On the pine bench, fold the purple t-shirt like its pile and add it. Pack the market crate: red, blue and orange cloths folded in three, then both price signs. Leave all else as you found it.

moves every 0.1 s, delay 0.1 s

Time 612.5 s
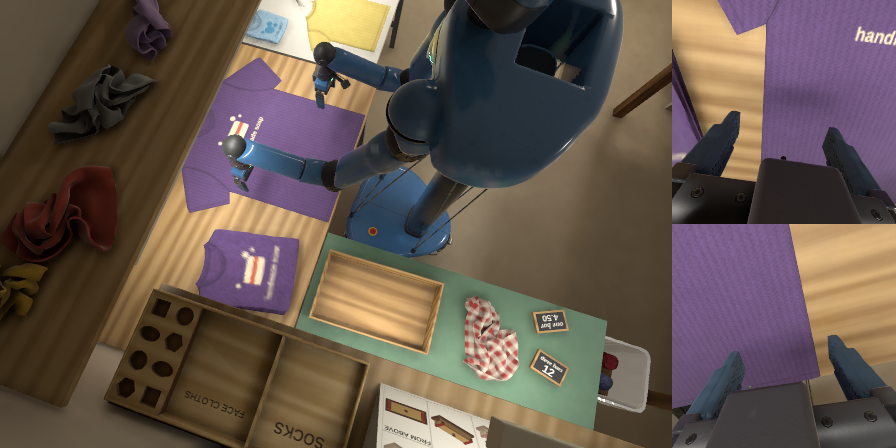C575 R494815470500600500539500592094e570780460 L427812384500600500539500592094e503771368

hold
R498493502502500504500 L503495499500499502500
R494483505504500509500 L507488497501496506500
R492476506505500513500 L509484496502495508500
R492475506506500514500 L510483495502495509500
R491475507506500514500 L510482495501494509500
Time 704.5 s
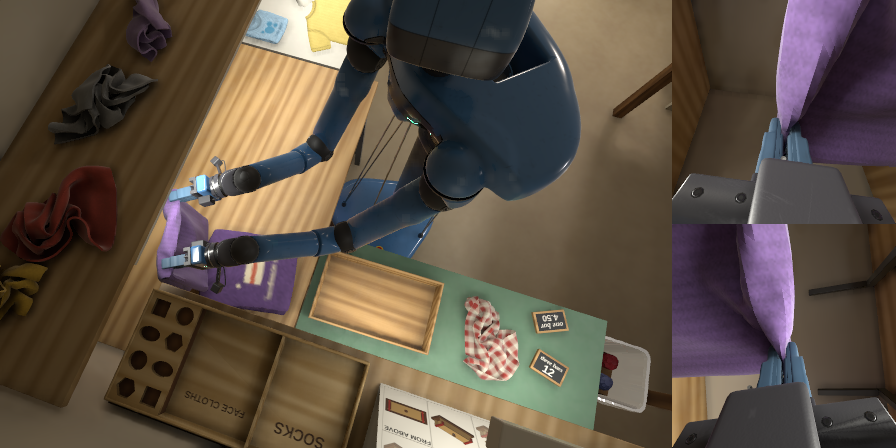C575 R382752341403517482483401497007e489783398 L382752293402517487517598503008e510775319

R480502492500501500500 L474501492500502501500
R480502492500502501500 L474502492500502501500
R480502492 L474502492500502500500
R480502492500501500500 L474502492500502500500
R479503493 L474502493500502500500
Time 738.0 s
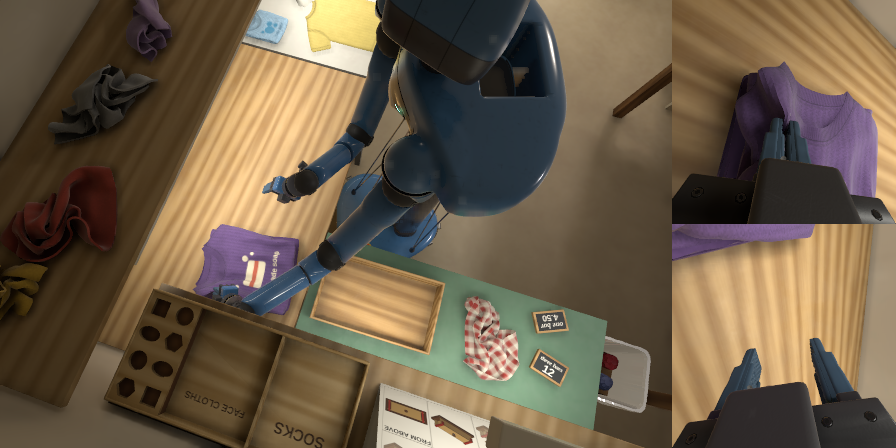C575 R448806366443581514422441520057e525791416 L401821283443573538511461591007e500780306

L501492505511500499500
L501493506511500499500
L501493506511500499500
L501494506511500498500
L501495505511500499500
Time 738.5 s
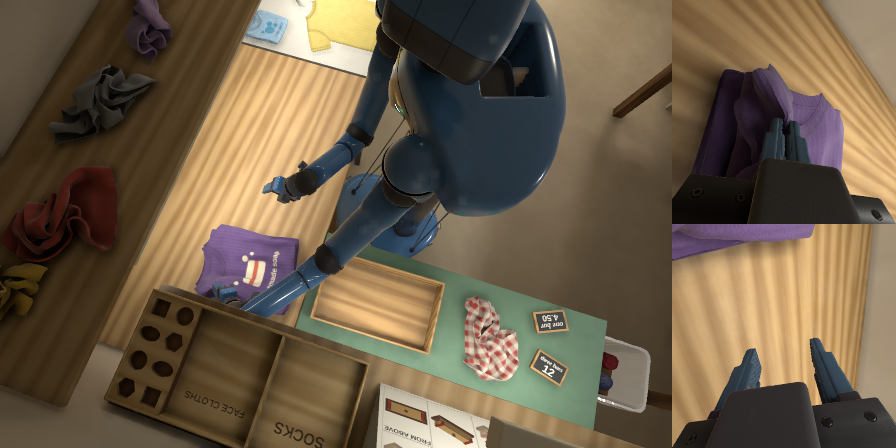C575 R448806366443581514422441520057e525791416 L401818286445565552510443581007e499777302

L500497503507500500500
hold
L500499501
hold
hold
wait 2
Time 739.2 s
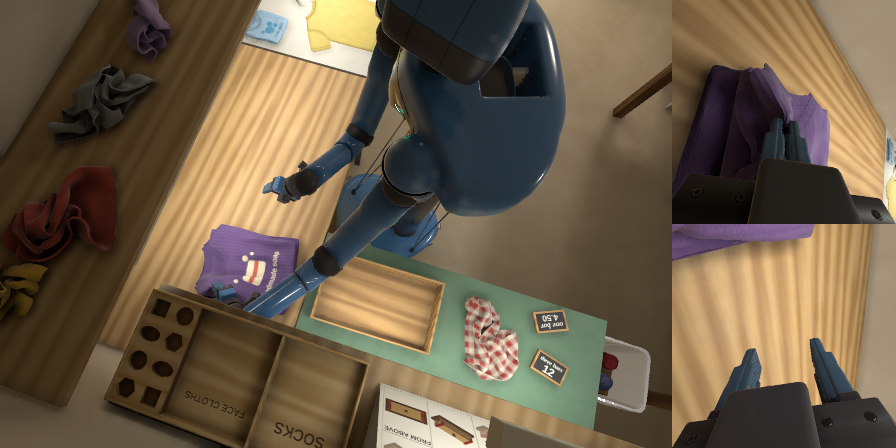C575 R448806366443581514422441520057e525791416 L401817287445562556510438578007e498776301

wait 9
R500501500
R500504500e500505500 L500499500e500505500
R500509500e500510500 Le500510500
R500513500e500514500 Le500514500
R500514500e500515500 Le500515500
R500514500e500515500 Le500514500
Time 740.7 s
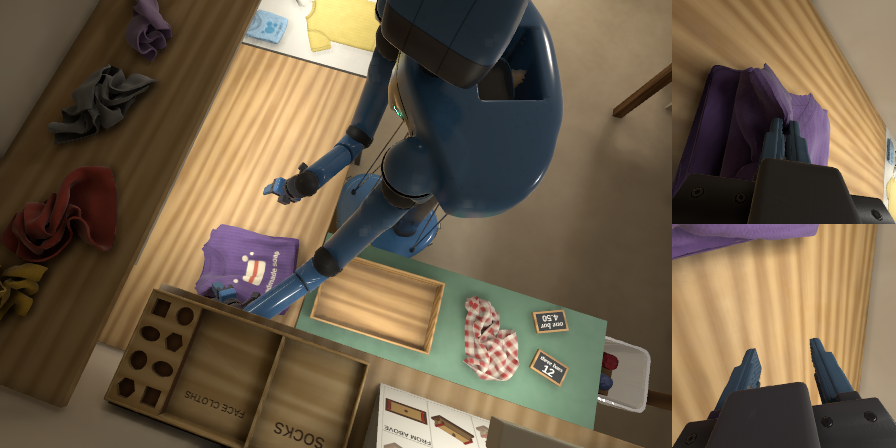C575 R448811366443581514422441520057e525797416 L401817287445562556509438578007e498782301

R501511500e500512500 Le499511500
R501506500e500507500 L501500501
hold
hold
hold
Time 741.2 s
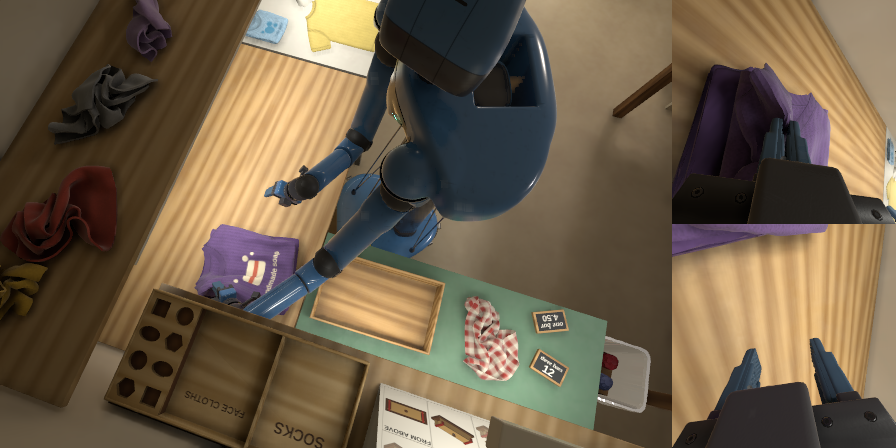C575 R448814366443581514422441520057e525800416 L401817287445562556510438578007e498785301

hold
hold
L500499503504500499500
L501498506509500499500
L501498506511499499500
L501498506510499499500
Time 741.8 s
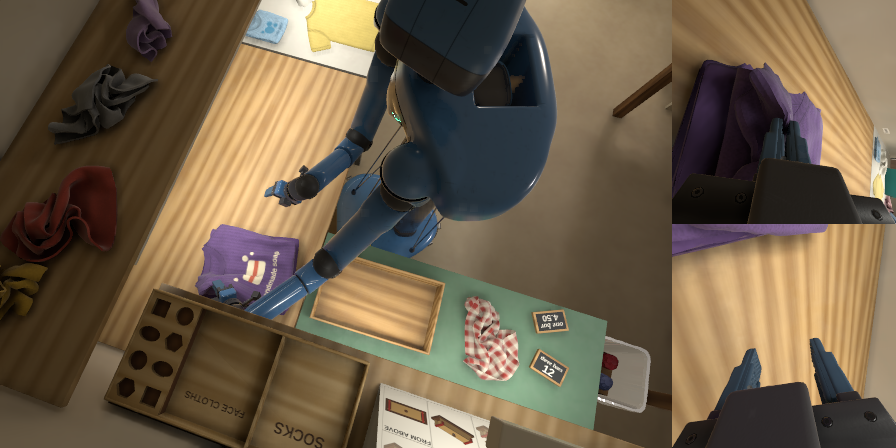C575 R448815366443581514422441520057e525800416 L402817289445556562508430571007e498785300

L501498505510499500500
L501498504511499500500
L501499504511499499500
L501499504510500499500
L501499503510500499500
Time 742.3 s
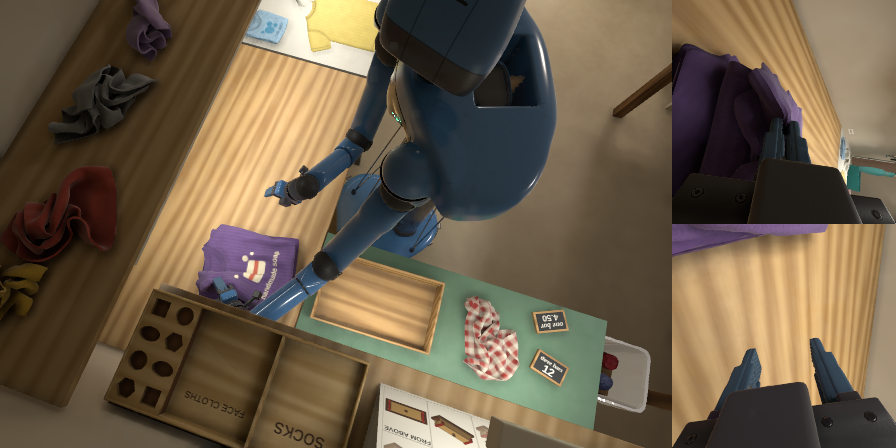C575 R448815366443581514422441520057e525800416 L402816291445544571507417556007e497783298

L501499502511499499500
L501499502511499499500
L500500502510499499500
L500503501508500499500
L500506500506500500500
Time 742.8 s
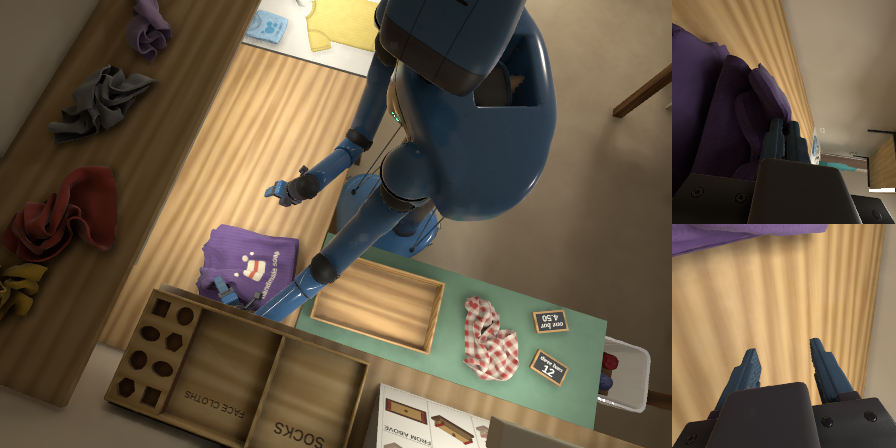C575 R448815366443581514422441520057e525800416 L402817292445531577504408540007e495780295

L500507499504500500500
L500508498503500499500
L500508495499500500500
L500507493494500501500
L499506491492500501500
